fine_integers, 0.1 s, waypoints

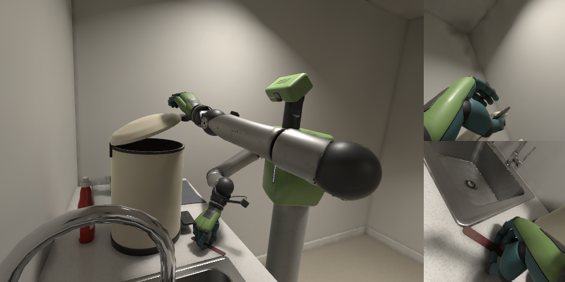R 370 183 -4, 0 0 -100, 63 78 0, 7, tips 17 31 107, 18 62 108, 6 43 74, -10 40 66, -21 39 59. L 493 90 465, 45 -79 -41, -32 28 -90, 35, tips 15 -21 125, 21 -71 125, 4 -71 125, -12 -72 122, -27 -74 109. Camera 416 863 496, -5 -98 -17, -100 4 7
37041,18279,-406,10429,29584,24,682,1730,3091,10662,1782,6221,10774,597,4325,7385,-1010,3993,6585,-2144,3920,5947,49256,9030,46487,-8035,23441,-15711,3463,1543,-2150,12464,2097,-7120,12539,408,-7105,12533,-1245,-7185,12163,-2738,-7409,10914

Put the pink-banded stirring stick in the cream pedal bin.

37052,18217,-508,10423,29589,18,267,1811,3148,10564,1831,5897,10687,591,4344,7398,-1019,4008,6670,-2064,3925,5944,53907,11031,53999,-10374,23711,-16463,3349,1421,-2408,12371,2094,-7054,12559,406,-7053,12438,-1247,-7180,12167,-2733,-7395,10914
